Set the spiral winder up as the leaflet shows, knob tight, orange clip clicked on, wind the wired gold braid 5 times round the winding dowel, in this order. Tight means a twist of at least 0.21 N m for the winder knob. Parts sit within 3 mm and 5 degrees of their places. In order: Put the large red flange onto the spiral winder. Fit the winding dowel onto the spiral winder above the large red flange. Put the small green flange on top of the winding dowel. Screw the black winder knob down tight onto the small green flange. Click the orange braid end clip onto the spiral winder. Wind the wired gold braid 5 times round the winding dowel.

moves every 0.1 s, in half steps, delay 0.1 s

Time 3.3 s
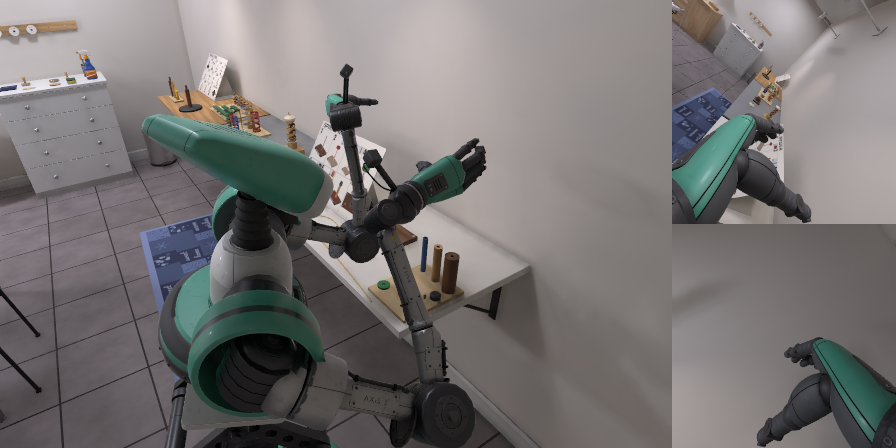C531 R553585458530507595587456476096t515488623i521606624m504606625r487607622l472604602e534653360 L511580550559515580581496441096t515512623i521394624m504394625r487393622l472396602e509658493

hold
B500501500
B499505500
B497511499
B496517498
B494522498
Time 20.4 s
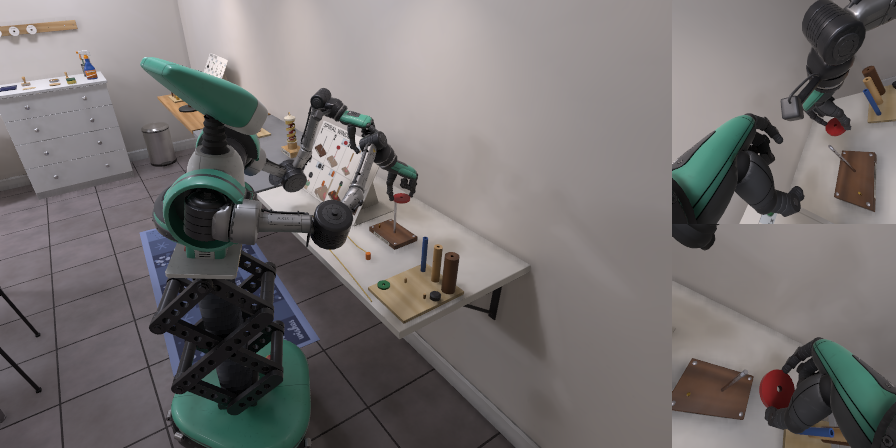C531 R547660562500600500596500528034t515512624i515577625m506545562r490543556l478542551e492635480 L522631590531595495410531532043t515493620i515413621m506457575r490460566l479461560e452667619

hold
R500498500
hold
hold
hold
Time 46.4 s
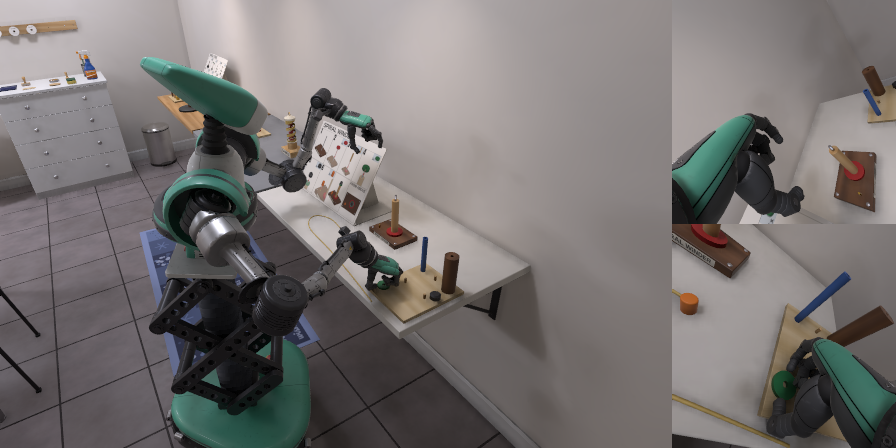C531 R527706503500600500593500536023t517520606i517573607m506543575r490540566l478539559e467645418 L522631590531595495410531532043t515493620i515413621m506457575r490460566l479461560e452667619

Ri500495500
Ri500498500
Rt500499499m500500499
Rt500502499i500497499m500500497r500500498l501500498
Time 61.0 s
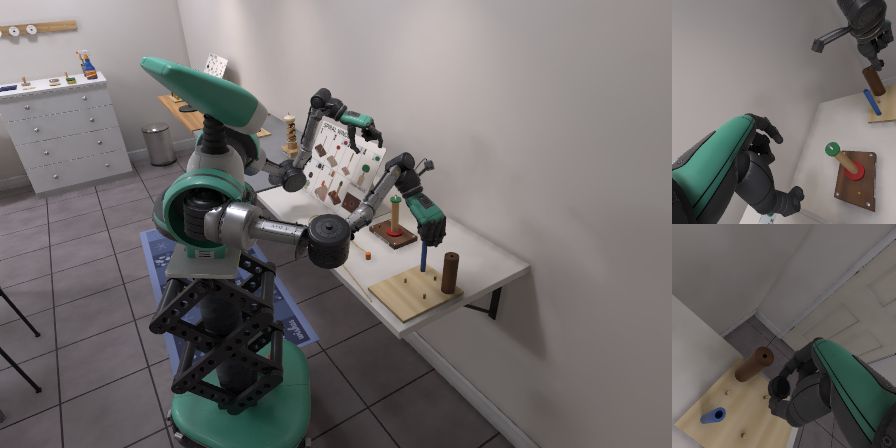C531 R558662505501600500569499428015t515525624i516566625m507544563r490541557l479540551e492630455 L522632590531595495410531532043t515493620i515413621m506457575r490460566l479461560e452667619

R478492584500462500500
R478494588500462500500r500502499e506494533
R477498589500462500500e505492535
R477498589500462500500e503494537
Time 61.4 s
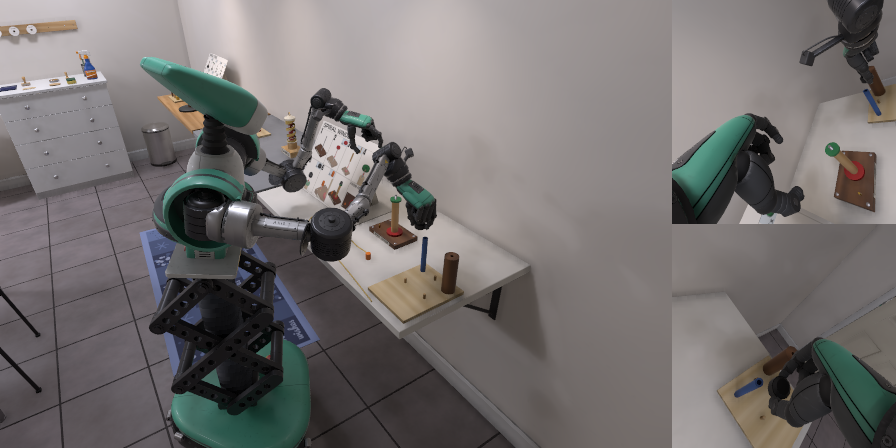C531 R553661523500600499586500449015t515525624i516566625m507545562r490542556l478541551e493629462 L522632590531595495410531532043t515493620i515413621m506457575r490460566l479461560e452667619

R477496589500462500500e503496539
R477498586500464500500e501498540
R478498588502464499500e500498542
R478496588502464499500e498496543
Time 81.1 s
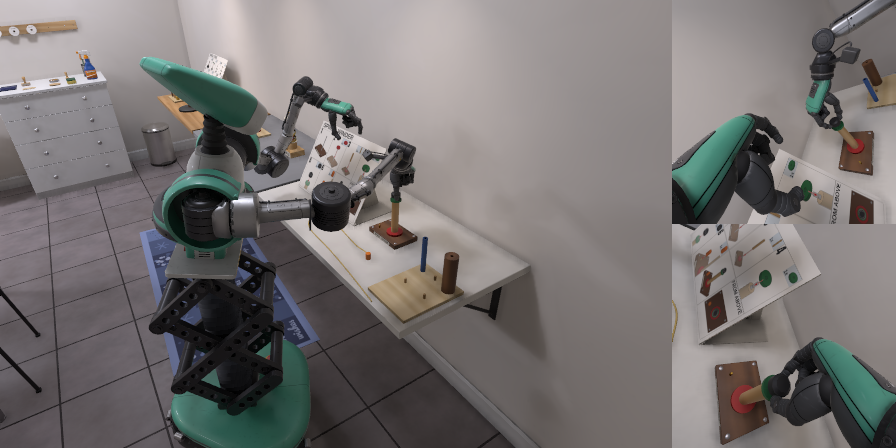C531 R544665573500600500520500598013t514527624i515566625m506543566r490540558l479540553e492625481 L507626608531595494410531532043t515493620i515413621m506457575r490460566l479461560e434660637

R498498501502534499500
R498498501500536500500m500501498r499501499l500501499e502482479
R498498501500536500500
R498498501500536500500
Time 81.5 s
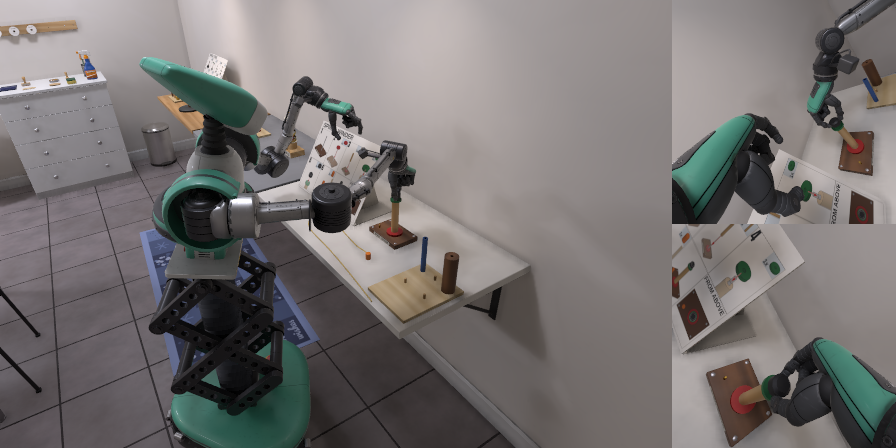C531 R544665573500600500544500590013t514527624i515566625m506544563r490541557l478541552e493622477 L507626608531595494410531532043t515493620i515413621m506457575r490460566l479461560e434660637

R498496501500536500500m500501499r500502499l500501499
R498498501500536500500
R498498501502536499500
R498496501502536499500
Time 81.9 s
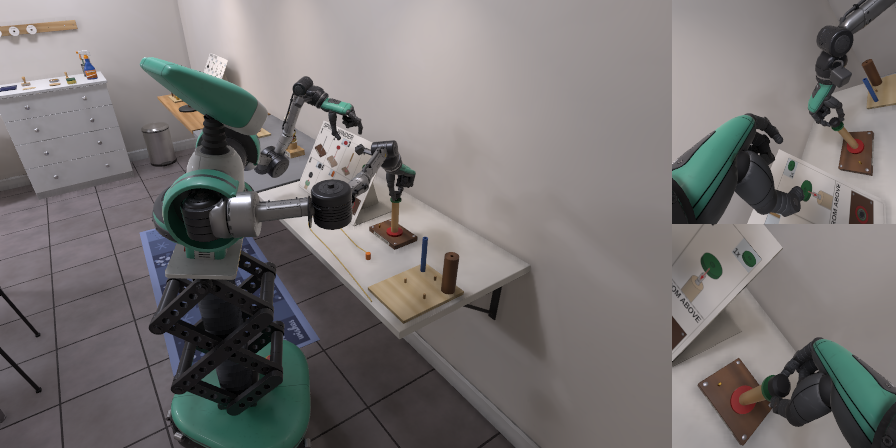C531 R544665572500600500566500576014t514527624i515566625m506545562r490543556l478542551e493620476 L507626608531595494410531532043t515493620i515413621m506457575r490460566l479461560e434660637

R498496501500536500500
R499496503500534500500e497480514
R499496503499522498500
hold
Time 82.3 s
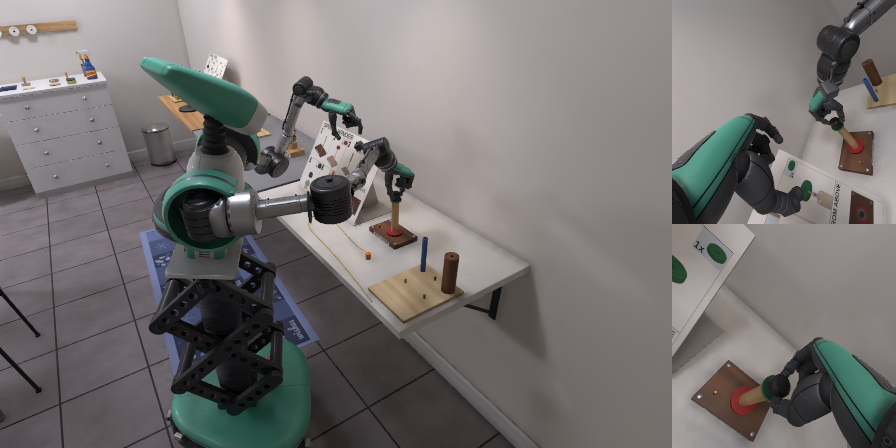C531 R544665572500600500581500559014t513527624i515566625m506545562r490543556l478542551e493617478 L507626608531595494410531532043t515493620i515413621m506457575r490460566l479461560e434660637

R499496503500502500500
hold
Rt504522494i503481494
R499494506501498497500t501507498i501493498
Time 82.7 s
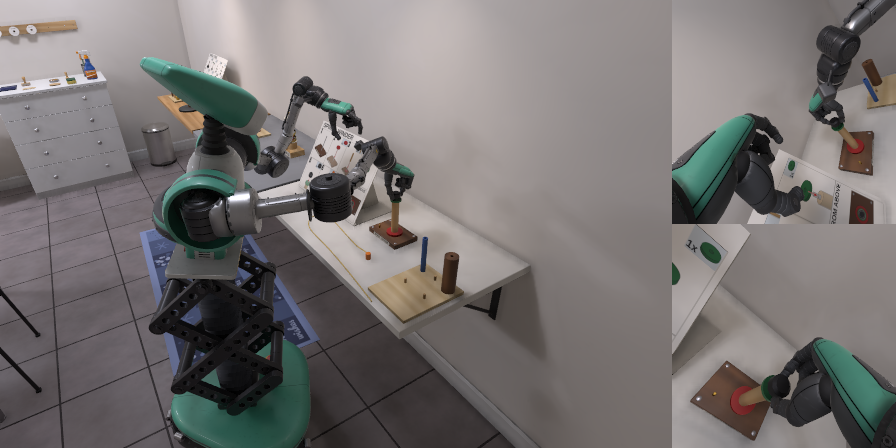C531 R544665572500600500581500558014t513526624i515566625m506545562r490543556l478542551e493617478 L507626607531595494410531532043t515493620i515413621m506457575r490460566l479461560e434660637

R497492507504496495500t500499500i500501500
R495494503508492490500t500499500
R492498498513490486500t501500500i500502500
R491502494513490484500t501500500i500502500
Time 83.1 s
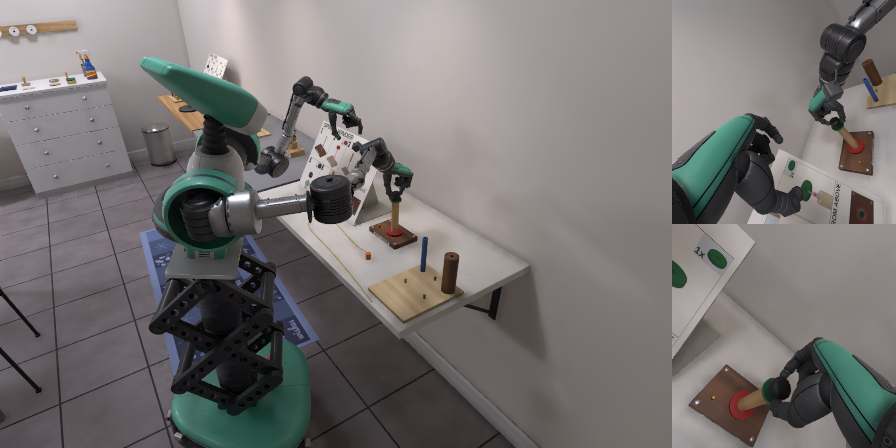C531 R543665573507600505578491562019t512523624i515568625m506545562r490543556l478542551e493617474 L507626608531595494410531532043t515493620i515413621m506457575r490460566l479461560e434660637

R490506492513490484500t501495500i500506500m500499502r500499501l500499501
R492508491514490485500t501490500i500512500m500499506r500499502l500500503
R492508488514490485500t502490500i501514500r500498506l500499504
R496504476510494490500i501509500m500500506r500499504l501498506
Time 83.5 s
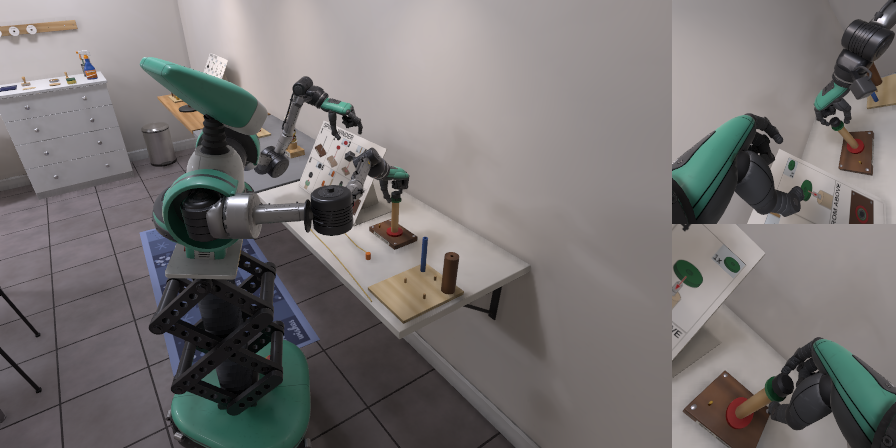C531 R542666572518597516572476566032t514515624i515580625m506544567r490542558l478542553e494620465 L507626608531595494411531532043t515493620i515413621m506457575r490460566l479461560e434660637

R498502465t501498500i500501500m500500506r500497504l501498503
R495500465i500497500r500498503l500499502
R487498470m500499504r500499503l500500502
R475498478i500494500r500500502
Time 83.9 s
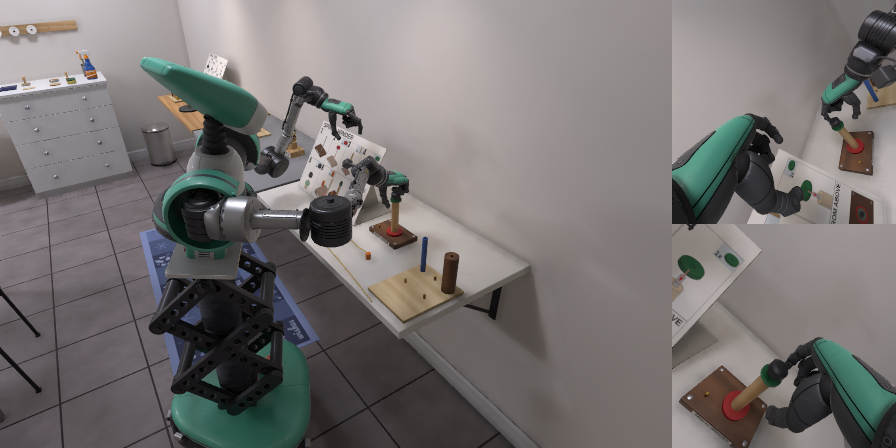C531 R541666565519597518571474566037t515513624i514587625m506544573r490539563l478540557e493621457 L507626608531595494410531532043t515493620i515413621m506457575r490460566l479461560e434660637

R469498487i501491500m500500501r500500502e496492481
R464498501i502489500r500500502
R462498512i503490500r500501501l501499501
R463500528i503493500r500501501
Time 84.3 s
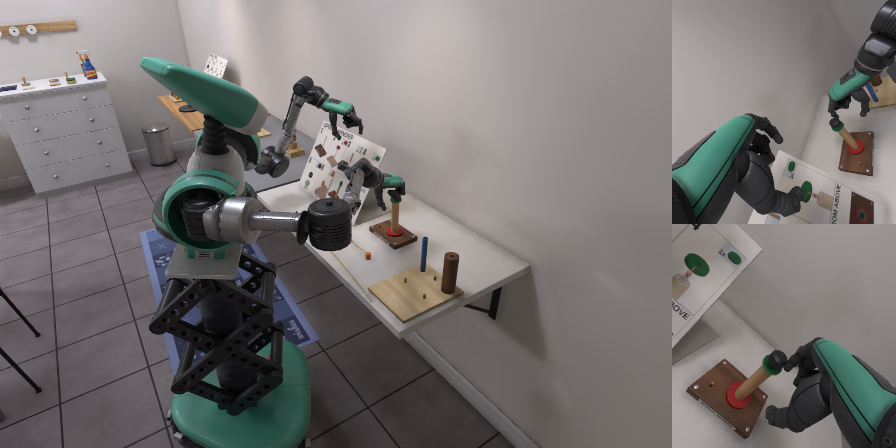C531 R537666562520597517572474564034t515513624i513580625m506544574r490539565l478540559e492621455 L507625607531595494411531532043t515493620i515413621m506457575r490460566l479461560e434660637

R467500540i503495500
R490500541i502502501
R510500532i501504501
R522500521i500505501
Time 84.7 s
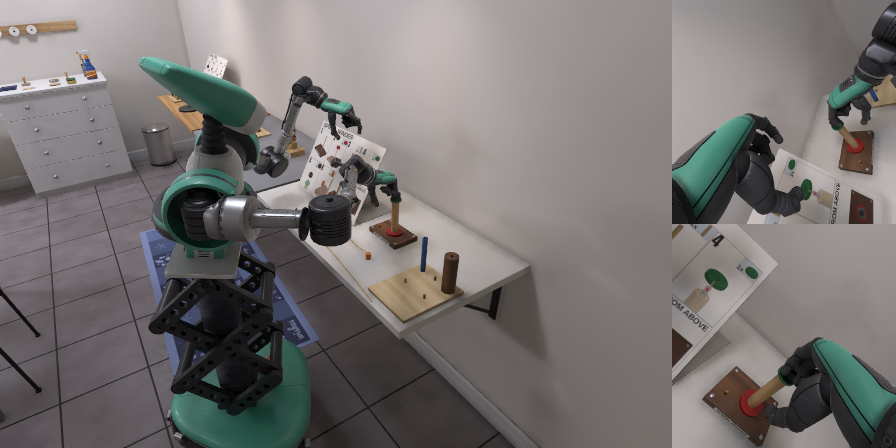C531 R533666570519597517571474566031t515514624i516575625m506544574r490540566l479539559e493621461 L506626608531595494410531532043t515493620i515413621m506457575r490460566l479461560e434660637

R527500511i499505500
R529500499i498505500
R531500488
R526498477i497503500
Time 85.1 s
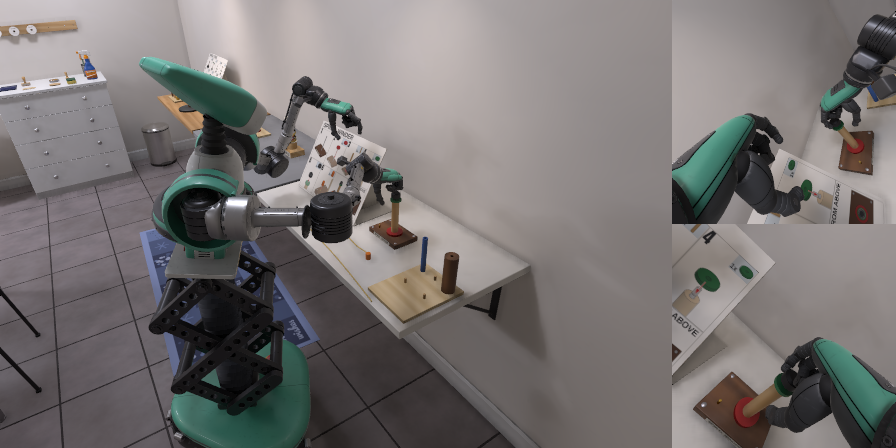C531 R539666571519597518570474566034t515514624i516582626m506544574r490540566l479539559e493622463 L506626608531595494411531532043t515493620i515413621m506457575r490460566l479461560e434660637

R516498470e498492477
R502500467500500500500
R491500470i500495499 L499498498
R480498478i500493499
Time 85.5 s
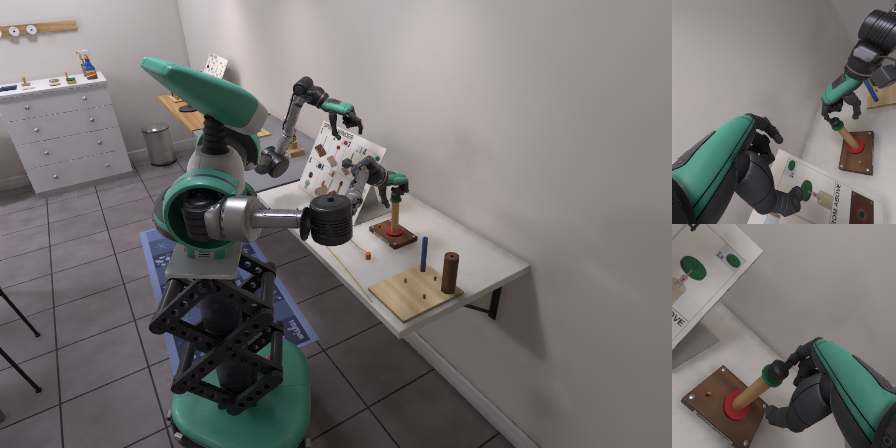C531 R541666565519597518571474566037t515514624i513588625m506544574r490540566l479539559e493621458 L507626608531595494410531532043t515493620i515413621m506457575r490460566l479461560e434660637

R471498486i501490500
R464498498i503490500
R462498512i503489500
R462500526
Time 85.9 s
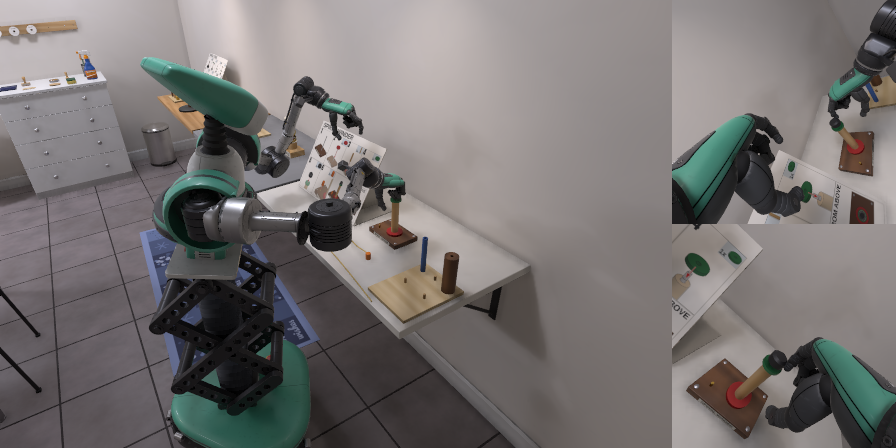C531 R537666562519597517572474564033t515513624i513580625m506544574r490540566l479539559e492621455 L507625607531595494411531532043t515493620i515413621m506457575r490460566l479461560e434660637

R467500540i503494500
R488502542i502502501
R508500533i501504501
R521500520i500505501
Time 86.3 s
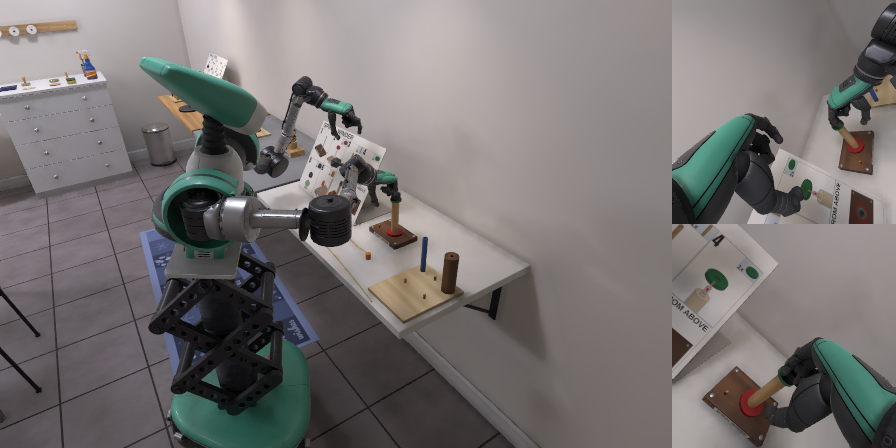C531 R534666571519597517571475566031t515514624i516575625m506544574r490540566l479539559e493621461 L506626608531595494410531532043t515493620i515413621m506457575r490460566l479461560e434660637

R526500509i499505500e501494516
R528500498i498505500
R531498488i498506500
R527500476
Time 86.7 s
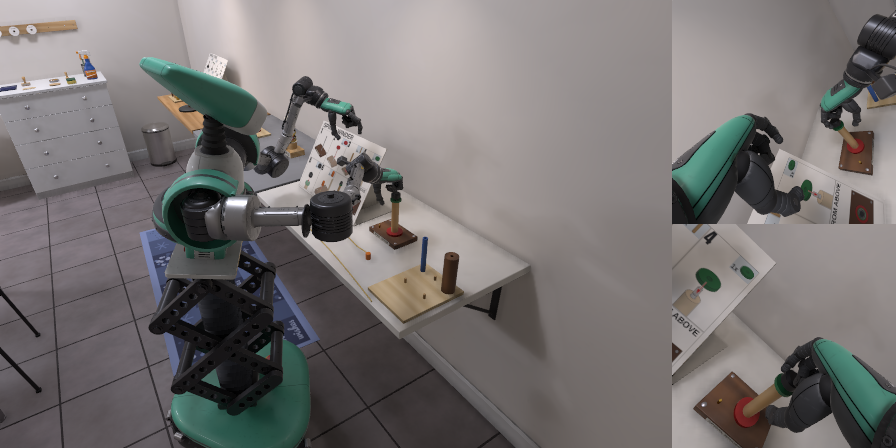C531 R539666571518597518570475567034t515514624i516582625m506544574r490540566l479539559e493621463 L507626608531595494410531532043t515493620i515413621m506457575r490460566l479461560e434660637

R517500469i498500500
R502500467
R492498471i499495500
R489498484i500494500
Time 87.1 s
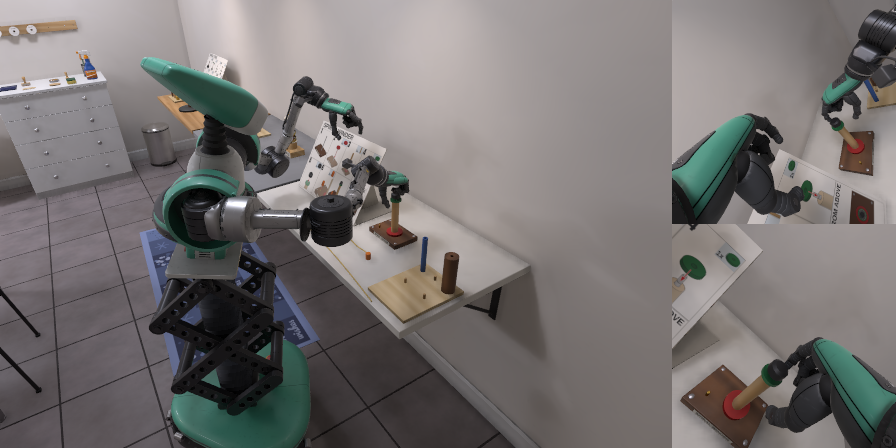C531 R541666565519597518571474566037t515513624i513587625m506544574r490540566l479539559e493621458 L507626608531595494410531532043t515493620i515413621m506457575r490460566l479461560e434660637

Ri501491500
Ri502490500
Ri502490500
Ri503490500
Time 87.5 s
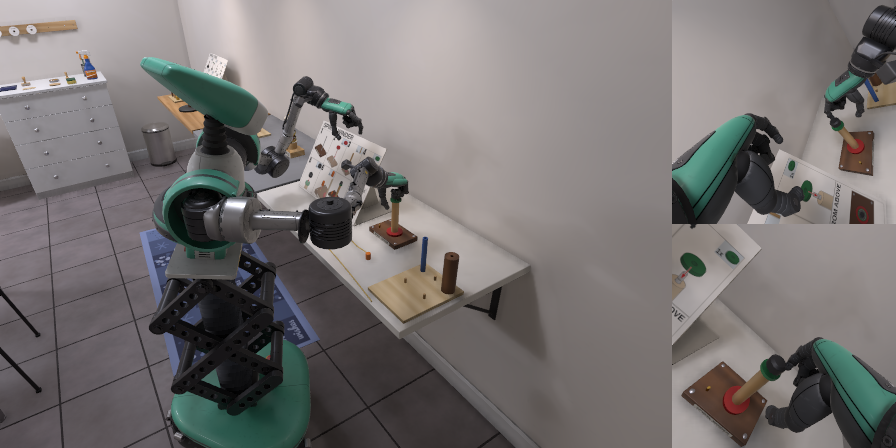C531 R540666564519597517571474566036t515513624i513584625m506544574r490540566l479539559e493621457 L507626608531595494410531532043t515493620i515413621m506457575r490460566l479461560e434660637

Ri503490500
hold
Ri503491499
Ri503491499
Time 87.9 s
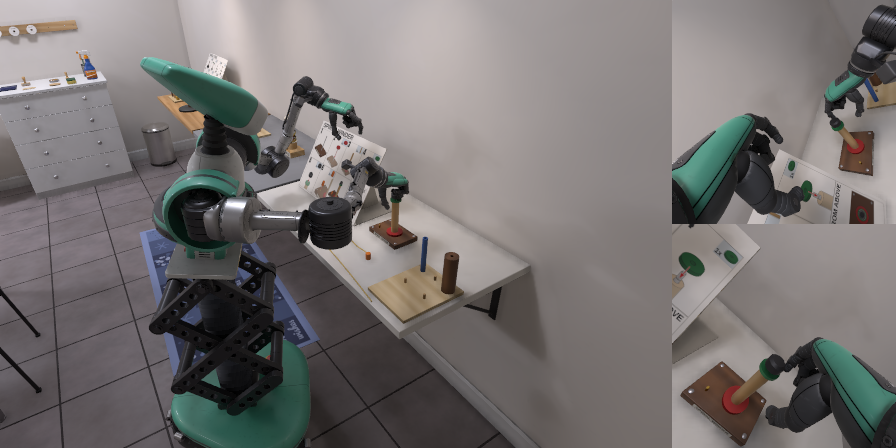C531 R541666564519597517571474565034t515513624i513581625m506544574r490540566l479539559e493621457 L507626608531595494410531532043t515493620i515413621m506457575r490460566l479461560e434660637

Ri503492499
Ri503494500
Ri503494500
Ri503495500
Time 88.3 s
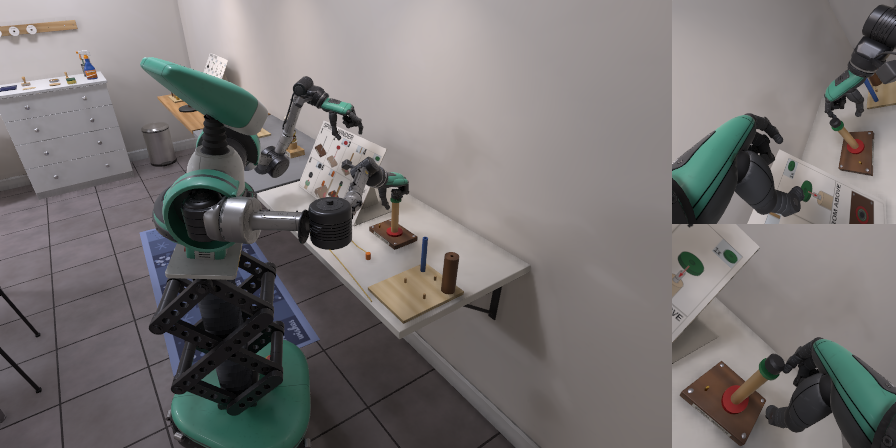C531 R541666564519597517571474565032t515514624i514578625m506544574r490540566l479539559e493621457 L507626607531595494410531532043t515493620i515413621m506457575r490460566l479461560e434660637

Ri503495500
R484500501i503496500
R472500498
R464498501i503498501
R461498510
